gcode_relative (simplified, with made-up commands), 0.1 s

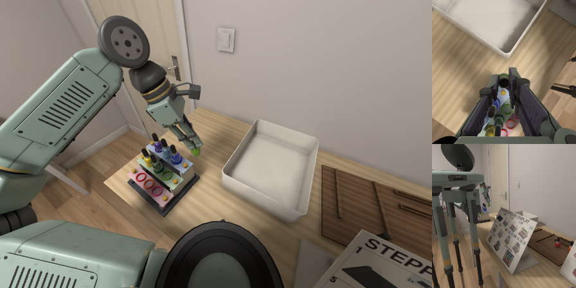R 525 82 1057, 4 -37 -93, -100 -9 0, 16. Base. Camera 236 4 1348, 68 3 -73, 5 -100 0

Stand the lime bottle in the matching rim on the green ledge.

G91 G1 X-4.7 Y22.2 Z-6.3 A-0.1 B0.1 C0.4 S0.3
